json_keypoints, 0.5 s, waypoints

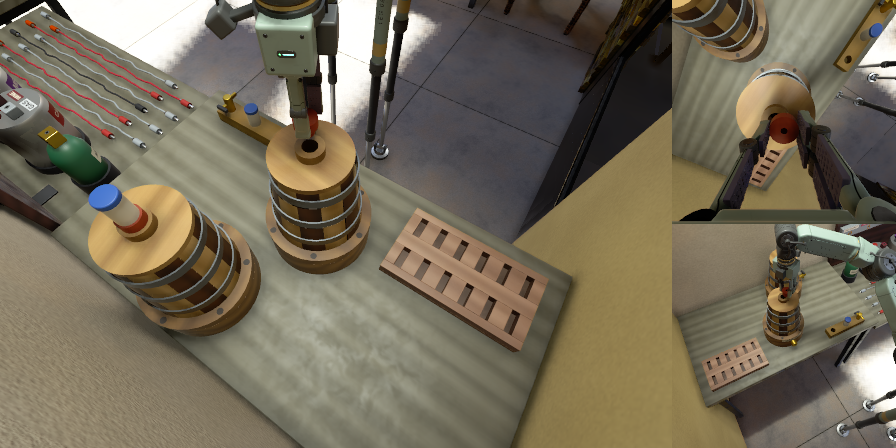R 726 227 326, -2 0 -100, -94 -34 2, 33. Base. Camera 1010 405 652, -41 -19 -89, -41 91 -1
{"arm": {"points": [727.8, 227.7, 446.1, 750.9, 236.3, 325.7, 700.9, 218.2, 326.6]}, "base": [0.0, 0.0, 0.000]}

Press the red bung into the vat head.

{"arm": {"points": [736.3, 236.2, 440.4, 745.3, 239.2, 320.3, 726.5, 232.5, 320.4]}}
